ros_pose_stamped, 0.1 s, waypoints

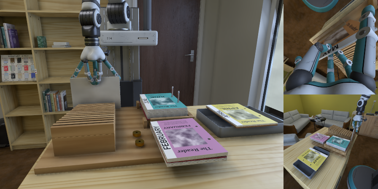R 414 -105 152, 0 0 -100, 100 4 0, 2, tips 0 -9 146, 102 -33 138, 6 7 146, -6 7 147, -103 -34 138. Base. Camera 1215 17 303, -96 10 -26, 10 99 -1
pose: {position: {x: 0.4140, y: -0.1054, z: 0.1516}, orientation: {x: -0.694, y: -0.720, z: -0.001, w: 0.002}}
gripper: {position: 0.0021}
thumb: {thumb_x: 0.0000, thumb_y: -0.0088, thumb_z: 0.1462}
index: {index_x: 0.1024, index_y: -0.0331, index_z: 0.1382}
middle: {middle_x: 0.0061, middle_y: 0.0070, middle_z: 0.1464}
ring: {ring_x: -0.0059, ring_y: 0.0069, ring_z: 0.1469}
little: {little_x: -0.1027, little_y: -0.0335, little_z: 0.1380}
base: {forward: 0.0000, left: 0.0000, turn_left: 0.000}

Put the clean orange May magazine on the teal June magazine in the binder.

pose: {position: {x: 0.4140, y: -0.1054, z: 0.1816}, orientation: {x: -0.694, y: -0.720, z: -0.001, w: 0.002}}
gripper: {position: 0.0000}
thumb: {thumb_x: 0.0000, thumb_y: 0.0051, thumb_z: 0.1373}
index: {index_x: 0.0935, index_y: -0.0304, index_z: 0.1432}
middle: {middle_x: -0.0021, middle_y: -0.0029, middle_z: 0.1383}
ring: {ring_x: 0.0033, ring_y: -0.0044, ring_z: 0.1381}
little: {little_x: -0.1005, little_y: -0.0326, little_z: 0.1397}
base: {forward: -0.0002, left: -0.0002, turn_left: 0.000}
